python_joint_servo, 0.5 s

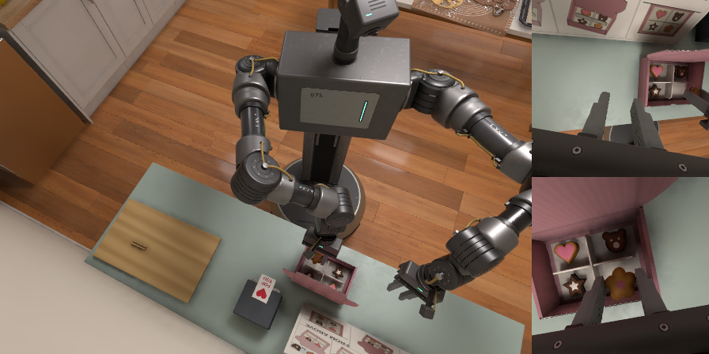R joints 102 -8 -117 96 -70 -8 30, 517 -1 73, 31 -9 -95, -29 -96 0, 38. L joints 106 38 -105 94 -62 15 -57, 601 222 183, 16 -33 -93, -46 -86 22, 28. Torso joints 754. Base. Camera 768 -51 1181, -42 -13 -90, -16 98 -7
right.servo_j([1.778, -0.136, -2.035, 1.669, -1.224, -0.131, 0.518])
right.gripper.move(0.038)
left.servo_j([1.842, 0.668, -1.836, 1.636, -1.086, 0.253, -0.993])
left.gripper.move(0.028)
torso.move(0.754)
base.move(0.000, 0.000, 0.000)

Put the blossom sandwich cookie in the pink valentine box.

right.servo_j([1.737, -0.144, -2.059, 1.649, -1.207, -0.164, 0.510])
right.gripper.move(0.034)
